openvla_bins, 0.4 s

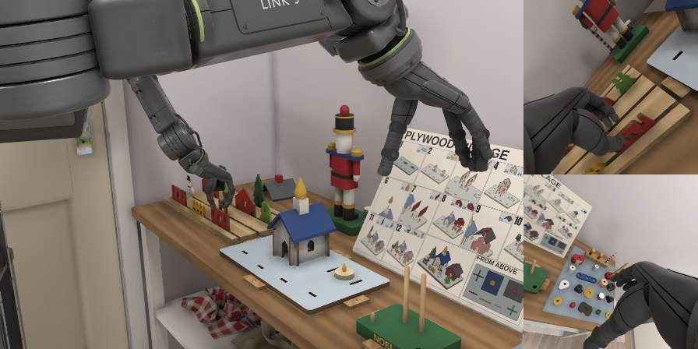R 182 -12 623, 3 96 27, 98 -9 19, 81, tips 13 -10 103, 18 89 104, 3 90 105, -11 90 102, -24 88 86. L -103 70 1399, 0 92 38, -84 21 -50, 20, tips 13 -23 105, 20 -55 105, 5 -56 105, -9 -34 56, -18 -33 50. Base. Camera 1280, -4 -96 -27

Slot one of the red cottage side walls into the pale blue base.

128 128 128 128 128 128 255 128 128 128 128 128 128 128 128 128 128 128 128 128 128 128 129 138 131 128 128 128 62 128 128 128 128 128 128 128 128 128 128 128 128 128 128 128 128 128 128
